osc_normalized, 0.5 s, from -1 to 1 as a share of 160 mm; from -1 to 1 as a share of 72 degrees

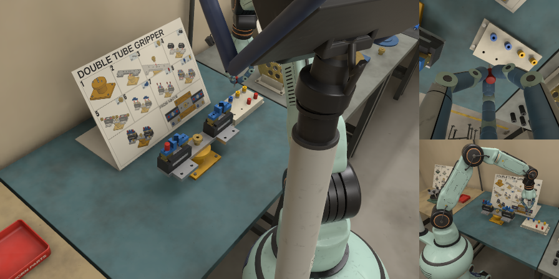R 398 -351 159, 0 0 -100, -2 -100 0, 8, tips 0 -10 145, 12 6 146, -11 6 146. Base. Camera -126 570 889, 39 -61 -69, -79 -60 8

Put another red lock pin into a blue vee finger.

[0.080, 0.519, 0.681, 0.000, 0.000, 0.000, 1.00, 0.000, 0.000, 0.000, 0.000, 0.000, 0.000, 0.000, 0.000, 0.000, 0.000, 0.000, 0.000]
